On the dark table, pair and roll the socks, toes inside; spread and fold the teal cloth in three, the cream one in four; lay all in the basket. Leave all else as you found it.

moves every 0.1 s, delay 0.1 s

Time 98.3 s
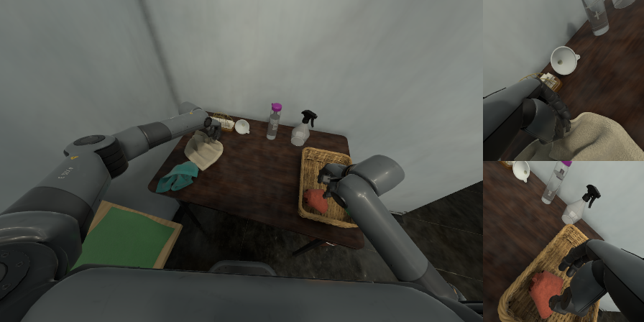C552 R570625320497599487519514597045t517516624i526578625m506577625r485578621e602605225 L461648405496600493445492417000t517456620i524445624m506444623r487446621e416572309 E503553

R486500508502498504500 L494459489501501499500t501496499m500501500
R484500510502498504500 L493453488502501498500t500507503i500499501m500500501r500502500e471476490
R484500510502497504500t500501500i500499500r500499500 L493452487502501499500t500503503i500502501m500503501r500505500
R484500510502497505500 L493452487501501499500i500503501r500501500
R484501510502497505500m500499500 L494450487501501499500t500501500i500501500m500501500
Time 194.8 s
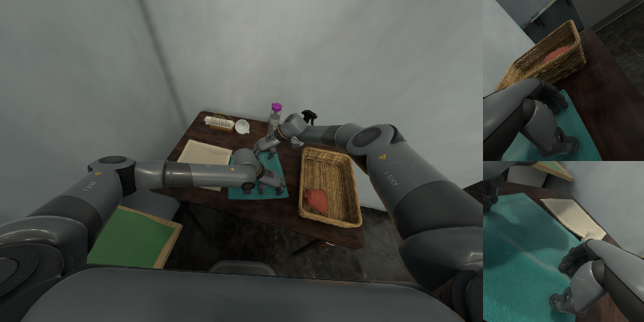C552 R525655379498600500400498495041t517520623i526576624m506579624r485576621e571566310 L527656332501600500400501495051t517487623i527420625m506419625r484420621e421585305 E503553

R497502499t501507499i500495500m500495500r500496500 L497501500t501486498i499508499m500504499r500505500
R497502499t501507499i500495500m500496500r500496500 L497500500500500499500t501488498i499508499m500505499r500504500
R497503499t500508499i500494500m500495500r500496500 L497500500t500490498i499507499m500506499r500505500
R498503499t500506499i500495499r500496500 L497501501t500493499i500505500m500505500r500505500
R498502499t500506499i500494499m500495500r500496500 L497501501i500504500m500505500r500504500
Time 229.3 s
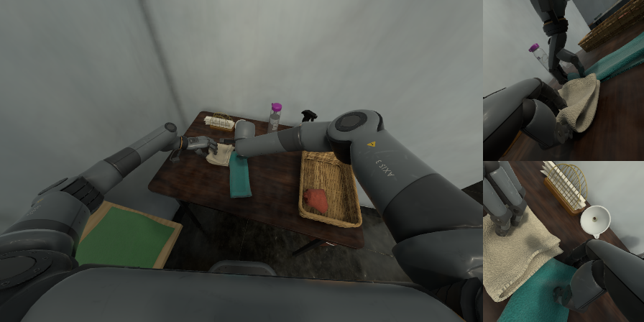C552 R497655381500598480500520598021t517531622i525566623m506570623r485568621e557559314 L458656383534593514414537464017t517466622i525433624m506431624r486433621e401587291 E503553

R501503496498500500500t501505499i500497500m500497500r500497500 L503502501i500505499m500504500r500504500
R500503496498500500500i500497500m500497500r500497500 L503502501500500498500t501495499i500505499m500504500r500504500e502500502
R500503496498500500500t500504500i500497500 L502502502501500498500t501495499i500505499
R500503496498500500500i500497500m500497500r500497500 L502502502501500498500i500505499m500503500r500502500
R501503496498500500500t500503500i500497500 L502502501501500498500t501494499r500502500
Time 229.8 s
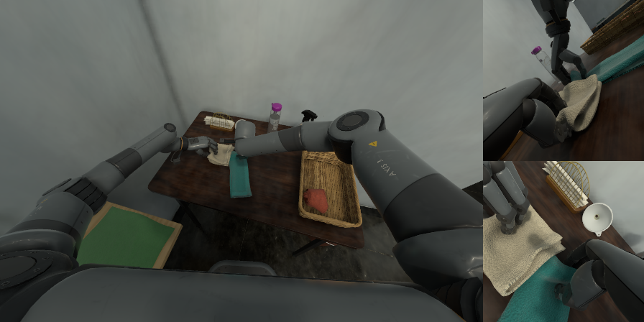C552 R497655380500597477500523597012t517536621i525562623m506566623r486564621e558559314 L459656384538591516416541465011t517464622i525437624m506436624r486438621e402588291 E503553

R501503496498500500500t501503500i500496500m500497500r500497500 L502502501501500498500i500505499m500503499
R501504497498500499500t501504499i500496499m500497500 L502502501500500498500i500506499r500502500
R500504497i500496499m500497500r500498500 L502502501t501494498m500503499
Rt500505499i500495499m500497500r500498500 L502502501500500499500t501493498r500502500
R500503497499500500500 Lm500503500
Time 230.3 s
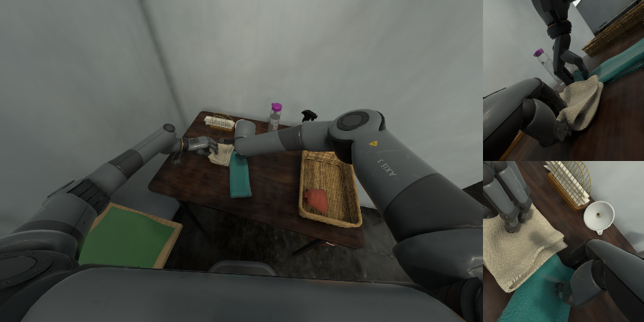C552 R497655379500597475501525597008t518537621i525561624m506563624r486560621e558559314 L460656384541590517418545465009t517463622i525438624m506437624r486441620e403590291 E503553

R501501497m500497499 L501500500i500506498
R501498498t501506499i500495499m500497499r500498500 L501496500m500503499
R501492498i500494498 L501491501t501492498i499507498m500503499r500501500
R500487498m500496499 L501487501
R500486498t500507498r500499500 L502485500m500503499
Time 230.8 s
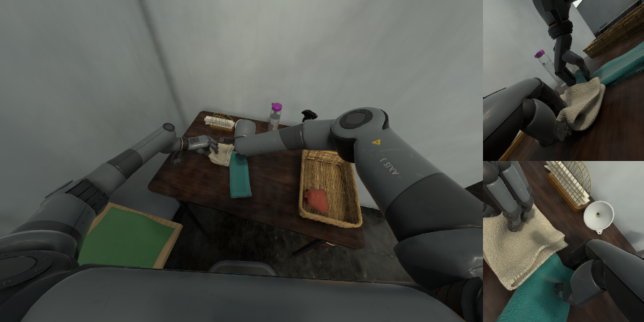C553 R497653377500597474501526597007t518537622i525560624m506562624r487557621e560556314 L461653384542589517418545465008t517463622i525438624m506438624r486442621e402589290 E503553

R500487499i499494498e504489500 L501487500m500504499r500501500
R500492499r500499500e501493501 L501493500
Re499497501 L501498500r500501500
Rm500497499 L500500500t501492497r500501500
Li499507498
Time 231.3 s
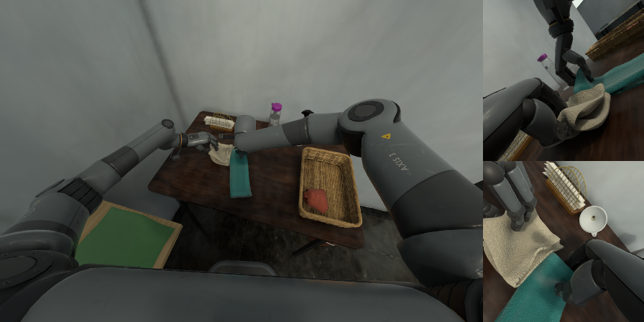C552 R497649377500597474501526597007t517537622i525560624m506561624r487556621e560554314 L461649384542589517418545465008t517463622i525439624m506439624r487443621e400587290 E503553

hold
Rt501508497
R500499499 L500498499
R500495497500499500500 L501493497500500501500
R501489493 L501485493499499502500
R502480487501498500500 L502473487499499503500e478478493
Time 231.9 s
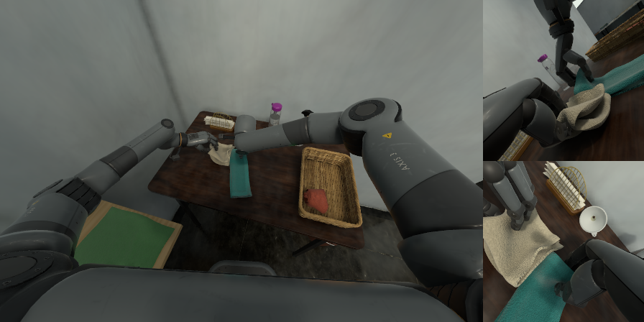C553 R497648376501597474500526597007t518538622i525560624m506561624r487556621e561553314 L461648383541590517418545465008t517464622i525439624m506439624r487443621e399587289 E503553

R503474482501496500500 L503464482498499505500
R503470479501496501500 L504457479498499506500
R503468478502496500500 L505455477497499506500
R503466478502496500500e519473493 L505454477497499506500
R504466477501496500500e517473492 L505454478497499505500
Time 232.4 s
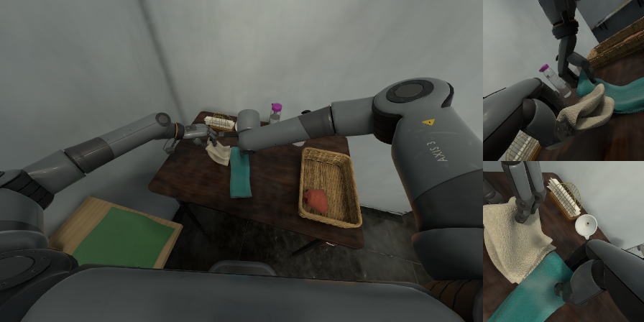C552 R499632366502597478493523597007t518538622i525560624m506561624r487556621e573539312 L463626373531594515415535461008t517464622i525439624m506439624r487443621e383565283 E503553

R507467478500496500500e521475489 L508454478497499505500
R511467479501496500500e523478487 L513456478497499506500
R517468482501496500500e525479484 L521459480497499506500
R522469484501495500500e527479481 L527462481496498506500
R526471486501495500500e528481478 L531464482497498506500
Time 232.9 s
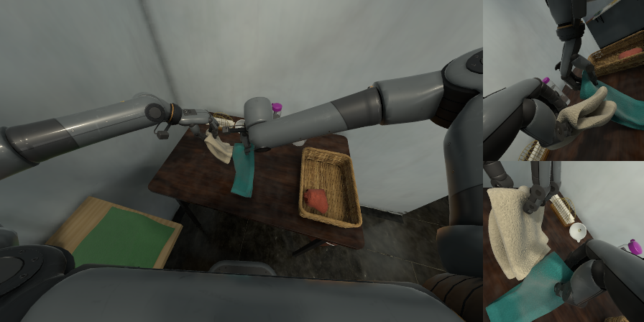C552 R504615356503598480487520597006t518538622i525560624m506561624r487556621e584528306 L469603362522597511413525458008t517464622i525440624m506440624r487443621e380551281 E503553

R529472488501496501500e530483474 L534466483497499506500
R530472488501496501500 L537468484497499505500
R532472489501496500500 L539468485497499505500t501490497
R532473489501496500500 L538469484497498505500
R532472489501496500500 L538469484497498505500r500501500
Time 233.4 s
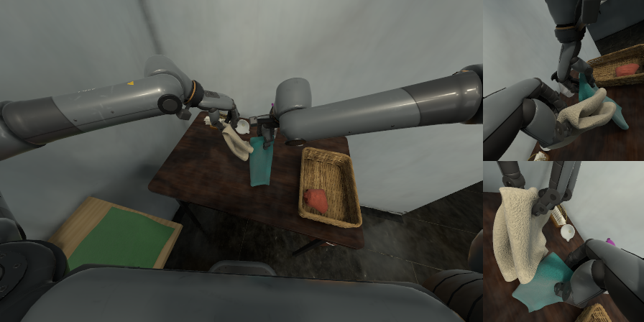C552 R522598348504599484478516596006t518538622i525560624m506560624r487556621e604519287 L490583352510599505412512454008t517464622i525440624m506440624r487443621e389545293 E503553

R531473488501496500500 L538469484497499505500
R530474489501496500500 L537469485497499505500
R527477491500497500500 L532473487498499505500e529484522
R520482493500498500500 L525480489498499504500e525484516
R510490496 L513490494
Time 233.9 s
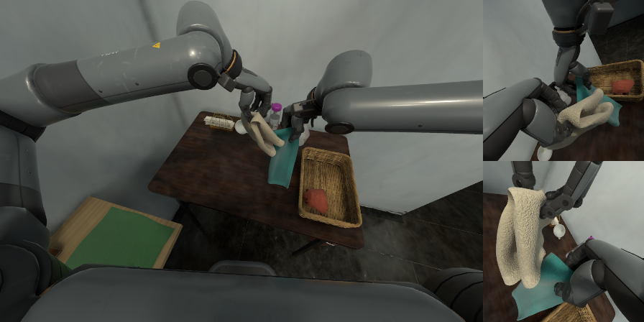C552 R537585343504599487472514595006t518538622i525560624m506560624r487556621e613517271 L508568345501600501413502451008t516464623i525440624m506440624r487444621e401539305 E503553

L502497499
hold
hold
hold
hold
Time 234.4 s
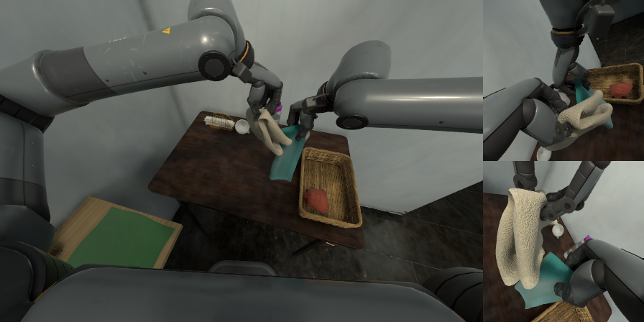C553 R539583342504599487471514595006t518538622i525560624m506560624r487556621e615517267 L511566343500600500413500451008t516464623i525440624m506440624r487444621e405537307 E503553

R501499500 L501500499
hold
R500500500 L500500500
hold
hold
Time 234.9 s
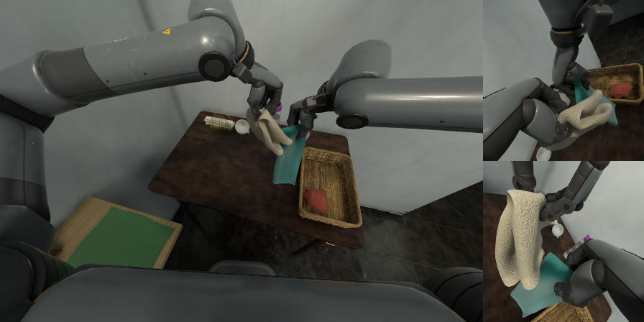C553 R540583342504599487471514595006t518538622i525560624m506560624r487556621e615517267 L511566343500600500413500451008t516464623i525440624m506440624r487444621e405537307 E503553

hold
B500500499
B500500492
B500500478
B500500461
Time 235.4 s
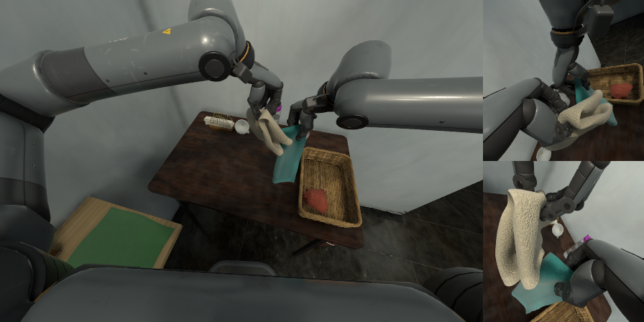C553 R540583342504599487471514595006t518538622i525560624m506560624r487556621e615517267 L511566343500600500413500451008t516464623i525440624m506440624r487444621e405537307 E503553

R503500499 L503500499 B500500448
B500500439
B500500433
R500499499 L500499500 B500500430
B500500430
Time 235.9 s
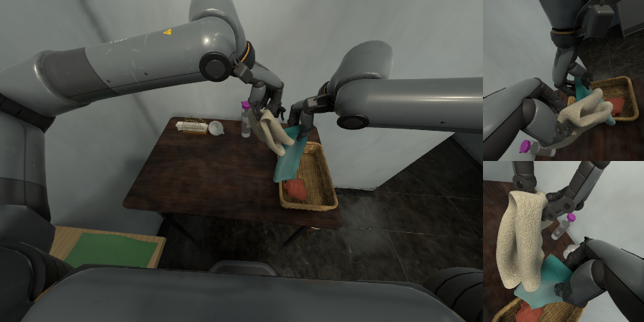C553 R540583342504599487471514595006t518538622i525560624m506560624r487556621e615517267 L512566343500600500413500451008t517464623i525440624m506440624r487444621e405537307 E503553

B500500435
B500500443
Rt501507498 B500500455
B500500468
R498500501 B500500483
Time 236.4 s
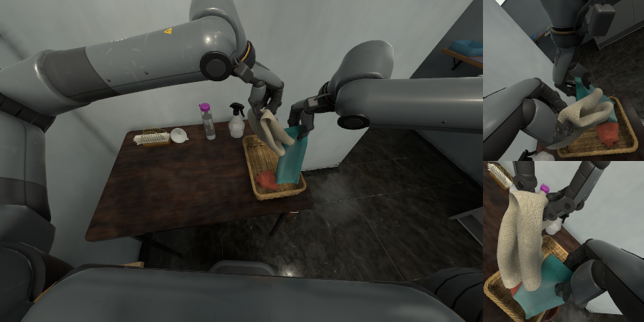C552 R540583342504599487471514595006t517538622i525560624m506560624r487556621e614517267 L512566343500600500413500451007t517464623i525440624m506440624r487444621e405537307 E503553

R497500501 L497500500
hold
hold
hold
hold
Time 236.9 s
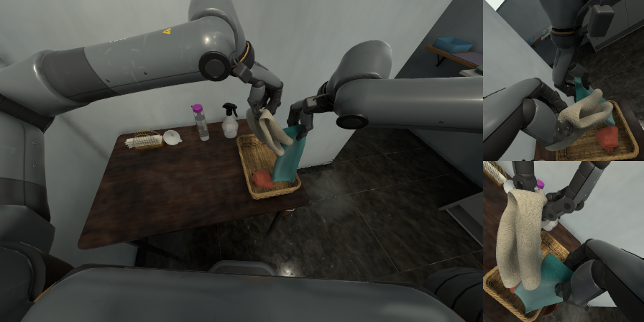C553 R540583342504599487471514595006t517538622i525560624m506560624r487556621e615517267 L511566343500600500413500451007t517464623i525440624m506440624r487444621e405537307 E503553

hold
hold
hold
hold
hold
